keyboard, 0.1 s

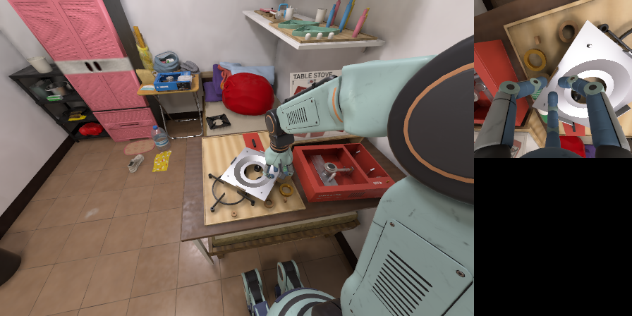R 154 499 369, 12 99 2, -83 9 55, 21, tips 0 -19 145, 16 9 145, -16 9 145. Base. Camera 610, 0 74 67, 100 0 0

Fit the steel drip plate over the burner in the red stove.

> f7 x21 thumb 0 3 -2 index -4 -3 -3 middle 3 -2 -3
